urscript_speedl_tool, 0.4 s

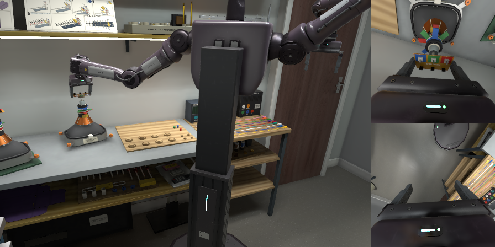R 616 155 1145, 0 100 0, -84 0 55, 110. L -587 375 1401, -23 92 31, -80 0 -60, 89. Base. Camera 661, 1 36 93, 100 -3 0

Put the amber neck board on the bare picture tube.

speedl(in_tool([0.000, 0.000, 0.000, 0.00, 0.00, 0.00]), a=5) # right
rq_move(0) # right
speedl(in_tool([0.014, -0.001, 0.027, -0.02, -0.01, 0.01]), a=5) # left
rq_move(72) # left
set_base([0.000, 0.000, 0.000])
